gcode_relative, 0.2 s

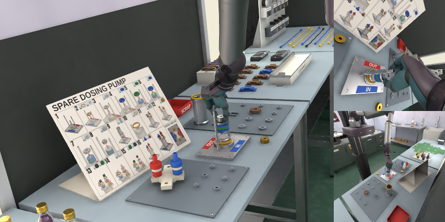R 487 3 911, -11 -29 -95, 93 -37 0, 13, tips 16 27 124, 15 66 125, 7 44 63, -10 42 56, -22 42 51. Base. Camera -12 1120 1369, 50 -80 -32, -86 -49 -13

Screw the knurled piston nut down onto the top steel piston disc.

G91 G1 X0.0 Y-1.3 Z-0.2 A1.7 B-0.2 C15.9 S16.1
M100 (thumb) -0.5 -4.3 0.0
M100 (index) -0.1 3.4 0.0
